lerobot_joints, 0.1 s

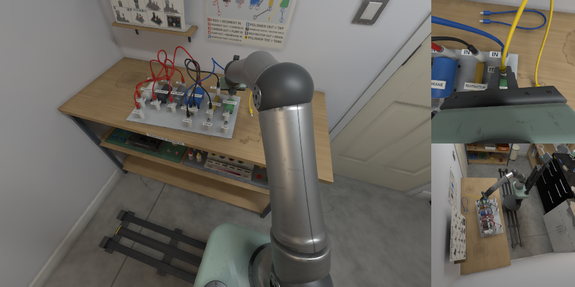R joints -31 41 -4 80 -16 24 26, 701 322 904, 59 14 -80, 26 -97 2, 14. Torso joints 419. Base. Camera 1 173 1422, 56 19 -80, 32 -95 0
{"j1.pos": -31.5, "j2.pos": 40.7, "j3.pos": -4.4, "j4.pos": 80.1, "j5.pos": -15.8, "j6.pos": 24.0, "j7.pos": 26.1, "grip.pos": 12, "t1.pos": 419.2, "forward.pos": 0.0, "left.pos": 0.0, "turn_left.pos": 0.0}

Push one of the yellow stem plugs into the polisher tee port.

{"j1.pos": -31.4, "j2.pos": 41.6, "j3.pos": -4.3, "j4.pos": 80.0, "j5.pos": -15.7, "j6.pos": 23.8, "j7.pos": 26.1, "grip.pos": 0, "t1.pos": 418.8, "forward.pos": 0.0, "left.pos": 0.0, "turn_left.pos": 0.0}
